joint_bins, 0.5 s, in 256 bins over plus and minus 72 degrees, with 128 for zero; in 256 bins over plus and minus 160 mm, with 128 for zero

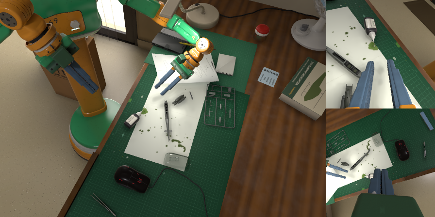R joints 105 8 -56 63 -96 100 -141, 451 17 361, 31 38 -87, 37 -89 -26, 1. L joints 17 52 -4 64 -82 99 -81, 332 260 68, 5 -76 -65, -92 -29 26, 24. Torso joints 752. Camera 875 7 898, -47 23 -85, 41 91 2

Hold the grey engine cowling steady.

130 124 126 121 129 129 116 14 149 125 120 97 116 121 94 75 128
